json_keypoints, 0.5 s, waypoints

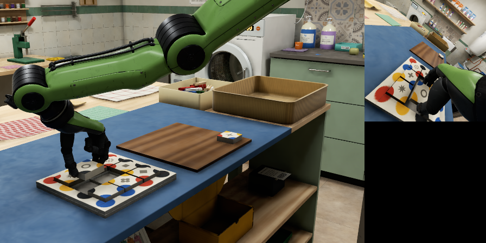R 408 -518 64, -6 1 -100, -98 -21 5, 48, tips 14 15 124, 24 78 125, 7 79 125, -10 43 55. Base. Camera 778 238 411, -62 -73 -29, -76 65 0
{"arm": {"points": [415.3, -518.8, 183.8, 441.7, -510.3, 62.2, 375.1, -524.7, 65.9], "thumb": [14.2, 15.2, 124.3], "index": [24.0, 78.2, 125.3], "middle": [6.8, 78.5, 125.1], "ring": [-10.3, 42.7, 55.4]}, "base": [0.0, 0.0, 0.000]}

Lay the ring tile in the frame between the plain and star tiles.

{"arm": {"points": [413.9, -518.3, 163.1, 434.9, -509.9, 42.3, 383.0, -520.5, 44.1], "thumb": [17.3, 46.3, 116.3], "index": [22.0, 62.3, 122.3], "middle": [5.7, 62.7, 121.1], "ring": [-10.3, 42.7, 55.3]}}
